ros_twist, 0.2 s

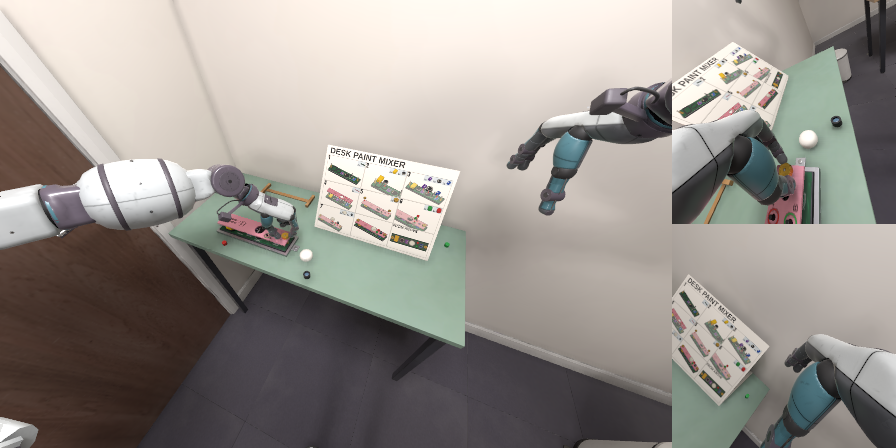R 616 -319 369, 0 0 -100, 100 0 0, 119, tips 21 -14 152, 30 130 154, 6 130 155. L 641 260 67, 2 1 -100, -31 95 0, 11, tips 23 -37 153, 23 -80 154, 9 -56 87. Base. Head 9 48. Camera 192 12 645, 67 11 -74, 16 -99 0

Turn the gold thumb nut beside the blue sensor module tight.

right_twist: {linear: {x: 0.000, y: 0.000, z: 0.000}, angular: {x: 0.00, y: 0.00, z: 0.00}}
right_gripper: {position: 0.119}
right_thumb: {thumb_x: 0.000, thumb_y: 0.000, thumb_z: 0.000}
right_index: {index_x: 0.000, index_y: 0.000, index_z: 0.000}
right_middle: {middle_x: 0.000, middle_y: 0.000, middle_z: 0.000}
left_twist: {linear: {x: 0.000, y: 0.000, z: 0.000}, angular: {x: 0.00, y: 0.00, z: 0.00}}
left_gripper: {position: 0.001}
left_thumb: {thumb_x: -0.008, thumb_y: -0.040, thumb_z: -0.008}
left_index: {index_x: 0.007, index_y: 0.040, index_z: -0.007}
left_middle: {middle_x: 0.000, middle_y: 0.000, middle_z: 0.000}
cmd_vel: {linear: {x: 0.000, y: 0.000}, angular: {z: 0.00}}
head: {pan: 0.00, tilt: 0.00}
